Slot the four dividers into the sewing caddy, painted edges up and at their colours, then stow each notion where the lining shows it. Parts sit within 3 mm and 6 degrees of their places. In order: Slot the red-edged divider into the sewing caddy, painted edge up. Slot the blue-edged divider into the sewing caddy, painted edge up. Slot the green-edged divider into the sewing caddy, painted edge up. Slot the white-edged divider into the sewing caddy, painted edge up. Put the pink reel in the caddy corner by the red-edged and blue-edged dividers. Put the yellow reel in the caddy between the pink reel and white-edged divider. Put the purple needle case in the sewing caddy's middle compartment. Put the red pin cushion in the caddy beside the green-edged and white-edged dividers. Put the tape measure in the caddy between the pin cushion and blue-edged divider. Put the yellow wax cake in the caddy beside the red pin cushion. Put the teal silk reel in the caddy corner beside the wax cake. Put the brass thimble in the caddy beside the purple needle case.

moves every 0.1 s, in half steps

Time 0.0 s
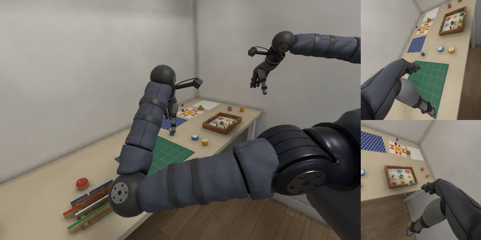C525 R590555444500600500494500600096t515488623i521606624m504606625r487607622l472604602e669520397 L492571399500600500506500400096t515512623i521394624m504394625r487393622l472396602e472574318

hold
R500494500 L500494500
R500482500e500482500 L500482500e500482500
R502466499e501466502 L500466500e500468500
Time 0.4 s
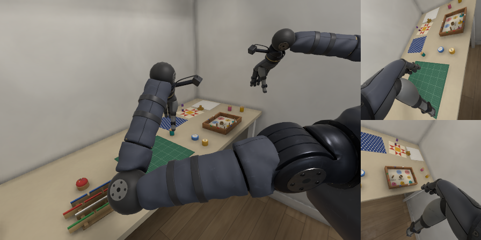C525 R590552444500600500494500600096t515488623i521606624m504606625r487607622l472604602e669518397 L492568400500600500506500400096t515512623i521394624m504394625r487393622l472396602e471572318

R502454499e500456500 L502454499e500456500
R502448499e499454498 L502446499e497446499
R500450500e499454498 L500450500e497450499
R500458500e500458500 L500460500e500460500
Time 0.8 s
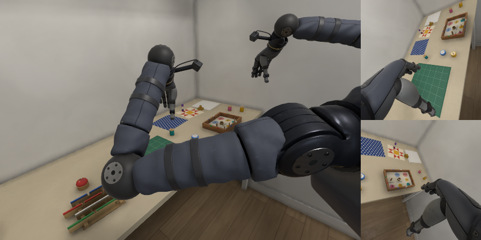C525 R590541444500600500494500600096t515488623i521606624m504606625r487607622l472604602e668508397 L492557399500600500506500400096t515512623i521394624m504394625r487393622l472396602e471561318

R500460500e500460500 L500462500e500462500
R500462500e500460500 L500460500e500460500
R500470500e501464502 L502468499e503470501
R502484499e502478503 L502484499e504486499
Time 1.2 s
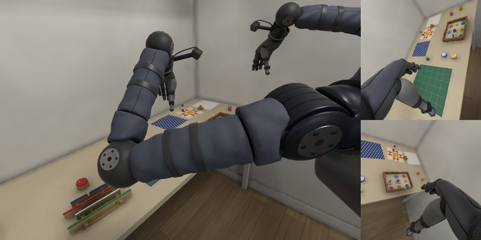C525 R590533444500600500494500600096t515488623i521606624m504606625r487607622l472604602e668500397 L492550399500600500506500400096t515512623i521394624m504394625r487393622l472396602e471553319

hold
hold
R498500501
hold
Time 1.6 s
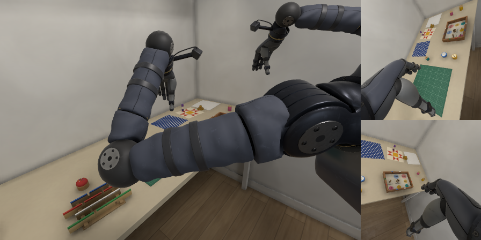C525 R590534444500600500494500600096t515488623i521606624m504606625r487607622l472604602e669499397 L492550399500600500506500400096t515512623i521394624m504394625r487393622l472396602e472553318

hold
R502498499
Li501500500m501500500r500516501l500505502
Li502500500r500543492l502529507
Lm502500500r502563465l506558492
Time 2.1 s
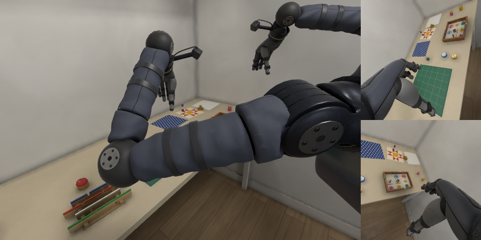C525 R590533444500600500494500600096t515488623i521606624m504606625r487607622l472604602e669499397 L492550399500600500506500400096t515512623i522395624m505394625r487411622l472404606e472553318

Li502500500r503550448l507560464
Lr503524456l505535455
Ll501508466
Ll500499488
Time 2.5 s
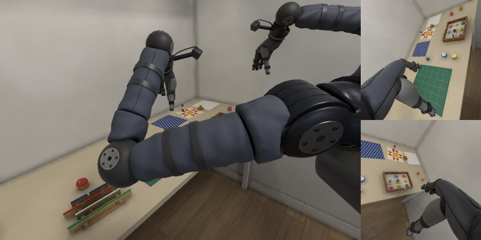C525 R590533444500600500494500600096t515488623i521606624m504606625r487607622l472604602e669499397 L492550399500600500506500400096t515512623i524395624m506394625r490460570l478461564e472553318

L500500500t500498501i500504501m500502500r500500496l501500494
L490506495500496500500t500490501i500514501m500511500
L476516489500492500500t500489501i500514501m500512500l500500497
L454532480502488499500t500486501i500511500m500512500
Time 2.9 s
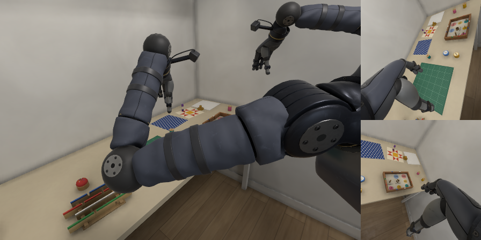C525 R590533444500600500494500600096t515488623i521606624m504606625r487607622l472604602e669499397 L488552398500600500510500400081t515502624i524408626m506404625r491460566l479461560e473556318

L429546472503480501500t500488500i500510500m500512500
L412558464501474502500t500487500i500511500m500512500e526562456
L403562461501472502500t500488500i500511500m500512500e527552446
L401564457501472502500t500488500i500511500m500512500e531552456
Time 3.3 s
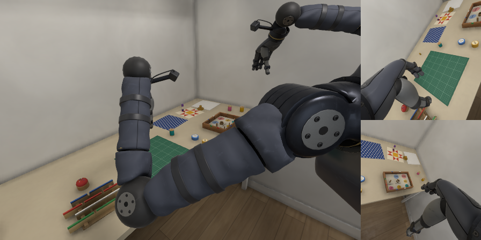C525 R590533444500600500494500600096t515488623i521606624m504606625r487607622l472604602e669499397 L469565390500600502529502404053t515488625i524420626m506418625r490460566l479461560e479571310

L401564457502470503500t500489500i500512500m500512500
L400564460502470503500t500491500i500513500m500512500
L400564460501472502500t500491500i500513500m500512500
L402566459502472503500t500490500i500506500m500512500
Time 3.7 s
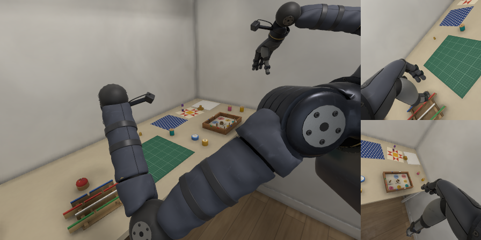C525 R590533444500600500494500600096t515488623i521606624m504606625r487607622l472604602e669499397 L446579381499600504549504413027t515476625i524436626m506433626r490460566l479461560e486580304

L402566459502470503500t500490500i500506500m500505500
L407566463501472504500t500496500m500505500
L417568468501476504500t500496500
L440578477502482503500t500497499i499503499m500503499
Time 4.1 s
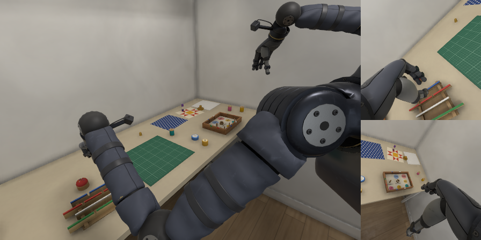C525 R590533444500600500494500600096t515488623i521606624m504606625r487607622l472604602e669499397 L427595374497600504565505424015t515469625i524440626m506439626r490460566l479461560e490585301

L462588486501488502500t500498500i500500499m500501500
L482592495t500498500
L496588501
L501568502
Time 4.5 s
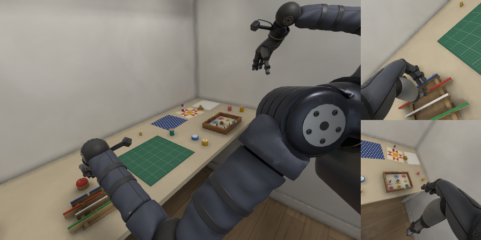C525 R590533444500600500494500600096t515488623i521606624m504606625r487607622l472604602e669499397 L424614372497600504568505426012t515467625i524440625m506440626r490460566l479461560e495591300

L501544502
L500522500
hold
hold
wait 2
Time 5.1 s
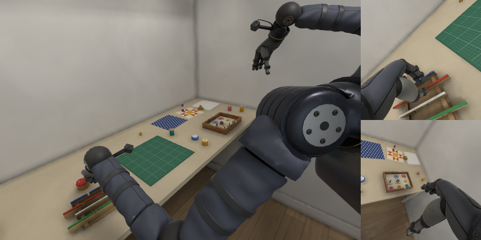C525 R590533444500600500494500600096t515488623i521606624m504606625r487607622l472604602e669499397 L424619372496600504568506427012t515467625i524440625m506440626r490460566l479461560e498593300

L500504500
L500512500
L501524502
L501530502
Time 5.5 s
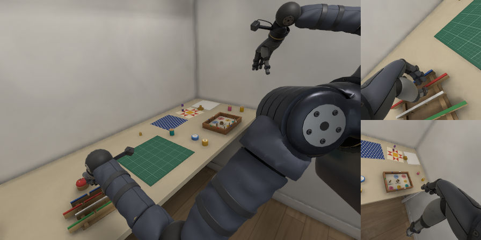C525 R590533444500600500494500600096t515488623i521606624m504606625r487607622l472604602e669499397 L424621373496600504568506426012t515467625i524440625m506440626r490460566l479461560e498593300

L500524500
L500516500
hold
hold
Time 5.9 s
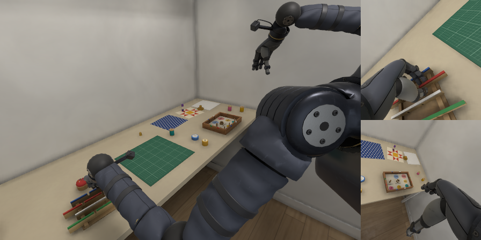C525 R590533444500600500494500600096t515488623i521606624m504606625r487607622l472604602e669499397 L424626373496600504568506427012t515467625i524440625m506440626r490460566l479461560e499594301

hold
hold
Lt500495500i500503501m500505500
hold
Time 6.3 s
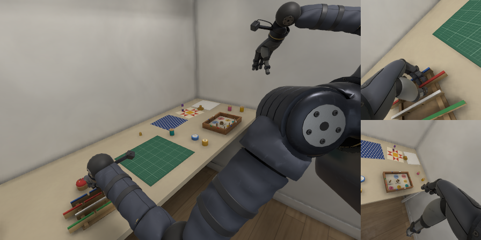C525 R590533444500600500494500600096t515488623i521606624m504606625r487607622l472604602e669499397 L424625373496600504568506427008t515465625i524440626m506442626r490460566l479461560e499594301

Lt500495500i500504500m500506500
Lt500495500i500507500m500506500
Lt499500500m500501500
Li500506500m500500499
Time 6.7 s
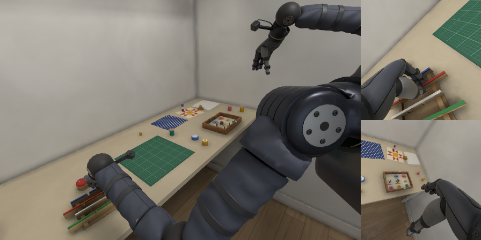C525 R590533444500600500494500600096t515488623i521606624m504606625r487607622l472604602e669499397 L424625373496600504568506427003t515463625i524446626m506445626r490460566l479461560e499594301

Lt500492497i499502498m500504497r500500499
Lt501486495i498503497m500506497r500500497l500500498
Lt502482494i498504497m500508497l501500497
L500488500t502484495r500500497
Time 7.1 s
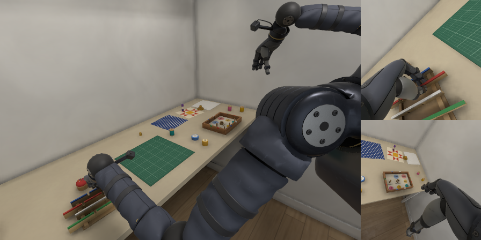C525 R590533444500600500494500600096t515488623i521606624m504606625r487607622l472604602e669499397 L424625373496600504568506427000t515461624i524445625m507446626r491460564l479461558e499594301

L500474500t502486495i499506498r500500497l501499497
L500450500497500499500m499508496
L500430500495500496500r500500497l500500498
L501420502495500496500r500500497l500500498
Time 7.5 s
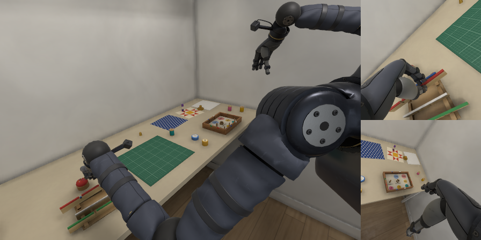C525 R590533444500600500494500600096t515488623i521606624m504606625r487607622l472604602e669499397 L424613373497600502568503426000t516461624i524445625m507446626r491460561l479460555e496591301

L501422502497500495500
L500442500498500497500t501486495r499499497l500499498
L500466500
L500484500499500498500
